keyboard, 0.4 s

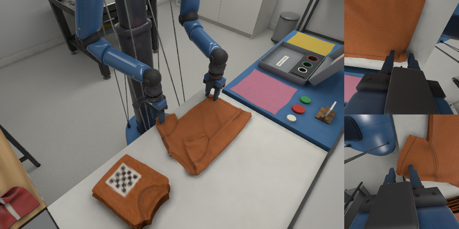R -67 723 619, 6 100 -6, 71 -9 -70, 38. L 198 723 769, 0 100 0, -71 0 70, 39. Base. Camera 738, 0 75 66, 100 0 0

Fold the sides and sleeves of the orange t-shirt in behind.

R> d2 s2 x6 L> d3 s2 x6
